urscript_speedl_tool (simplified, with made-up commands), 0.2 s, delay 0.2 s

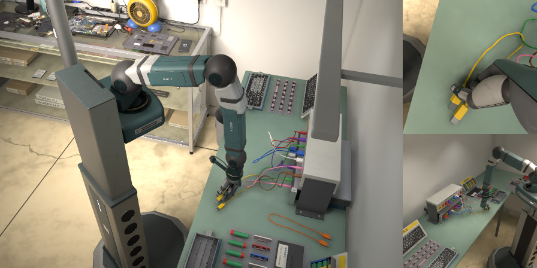R 93 1233 915, -43 80 -42, 56 60 57, 0, tips 45 49 118, 20 50 121, 5 40 64. Base. Camera 1255, 0 69 72, 100 0 0

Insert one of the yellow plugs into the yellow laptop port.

speedl(in_tool([0.079, 0.111, -0.109, 0.00, -0.56, -0.72]), a=5)
rq_move(255)
set_thumb([0.000, 0.000, 0.000])
set_index([0.000, 0.000, 0.000])
set_middle([0.000, 0.000, 0.000])
set_base([0.000, 0.000, 0.00])
